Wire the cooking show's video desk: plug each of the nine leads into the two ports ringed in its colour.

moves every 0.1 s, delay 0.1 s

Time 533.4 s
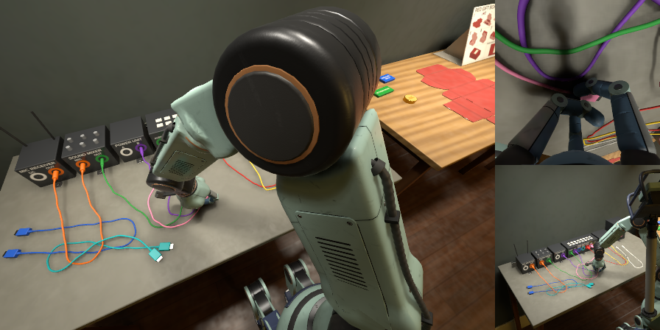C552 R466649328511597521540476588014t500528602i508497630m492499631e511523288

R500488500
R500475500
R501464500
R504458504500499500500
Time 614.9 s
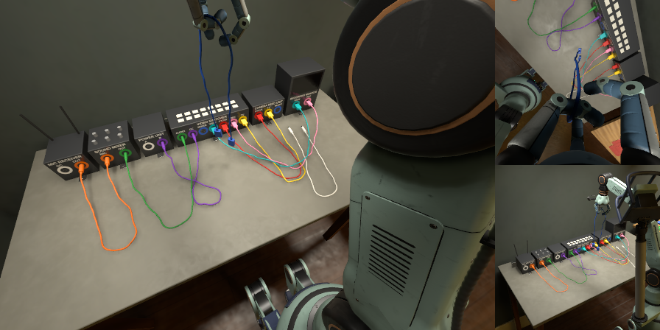C552 R485541356495600508560496580028t500528602i516509632m483509633e532514284

hold
hold
hold
hold
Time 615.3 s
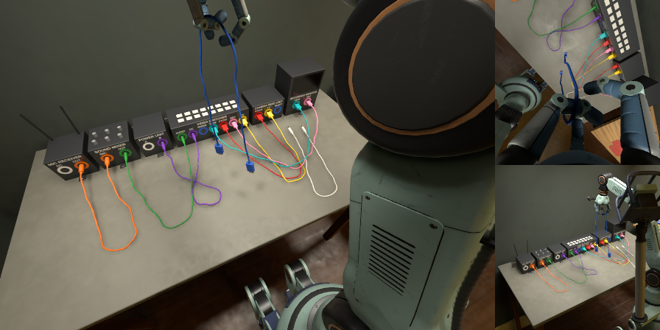C552 R485541356495600508560496580028t500528603i516509632m483509633e532514284

Rt500500499
hold
hold
hold
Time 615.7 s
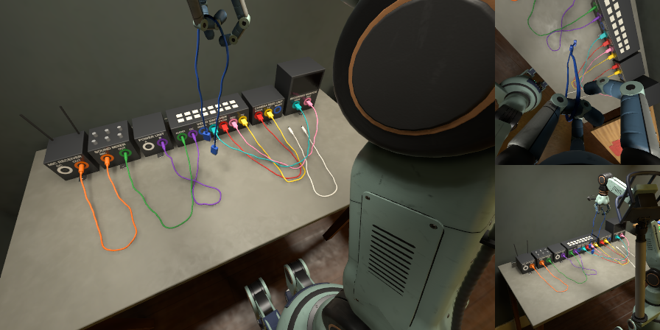C552 R485541356495600508560496580028t500528602i516509632m483509633e532514284

Rt500500501
hold
hold
hold
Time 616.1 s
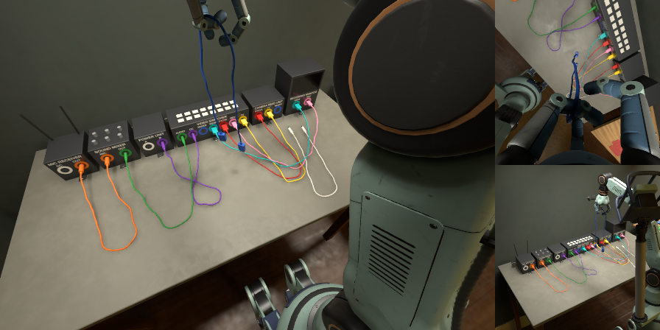C552 R485541356495600508560496580028t500528603i516509632m483509633e532514284

hold
Rt500500499
Rt500500498
Rt500500499
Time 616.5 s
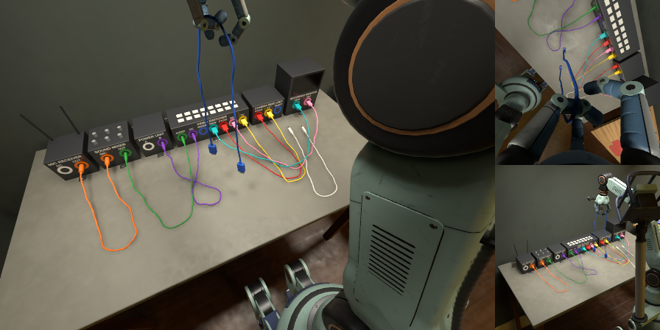C552 R485541356495600508560496580028t500528602i516509632m483509633e532514284

hold
hold
Rt500500501
hold
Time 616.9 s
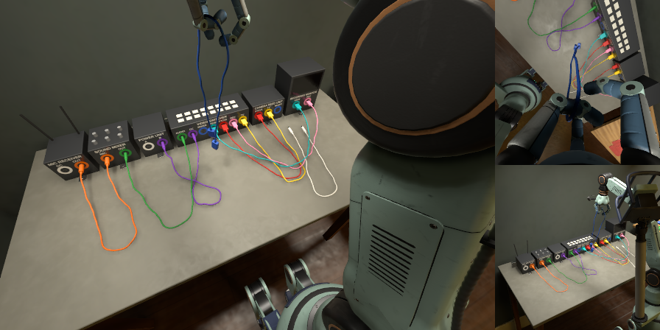C552 R485541356495600508560496580028t500528602i516509632m483509633e532514284

hold
hold
hold
Rt500500499
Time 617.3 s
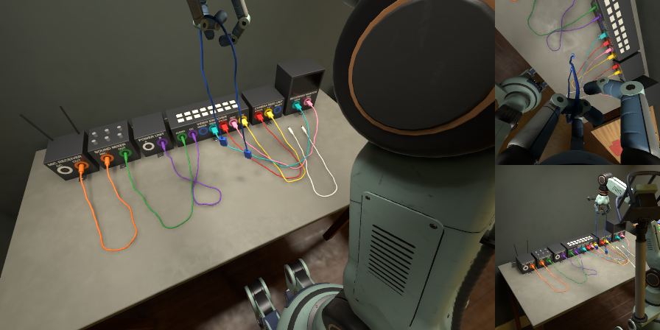C552 R485541356495600508560496580028t500528603i516509632m483509633e532514284

Rt500500498
Rt500500499
hold
hold
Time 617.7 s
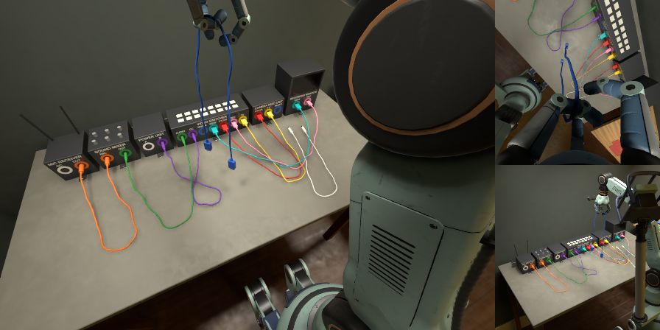C552 R485541356495600508560496580028t500528602i516509632m483509633e532514284

Rt500500501
hold
hold
hold
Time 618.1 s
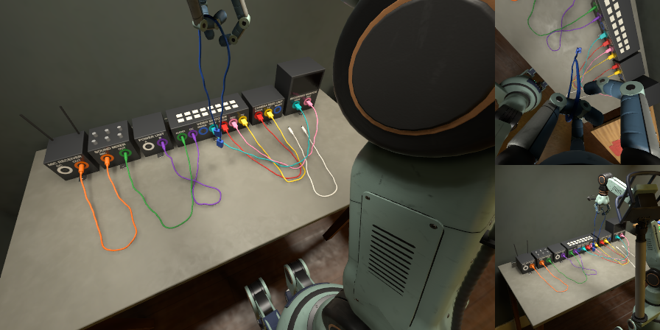C552 R485541356495600508560496580028t500528603i516509632m483509633e532514284

hold
Rt500500499
Rt500500498
Rt500500499
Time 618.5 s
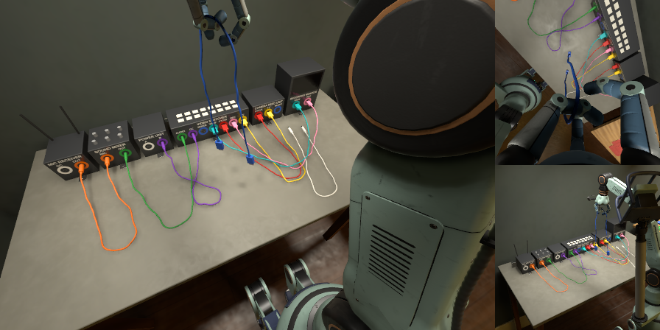C552 R485541356495600508560496580028t500528602i516509632m483509633e532514284

hold
hold
Rt500501501
hold
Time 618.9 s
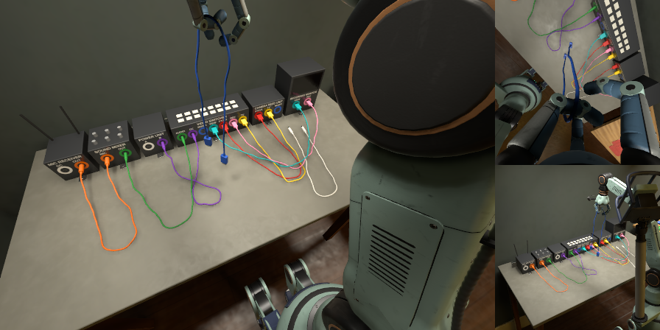C552 R485541356495600508560496580028t500528602i516509632m483509633e532514284

hold
hold
hold
Rt500500499
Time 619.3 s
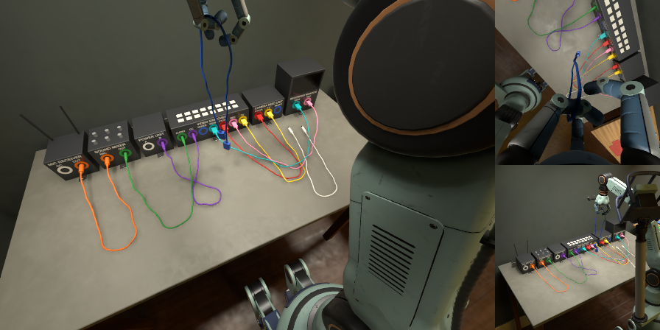C552 R485541356495600508560496580028t500529603i516509632m483509633e532514284

hold
hold
hold
hold
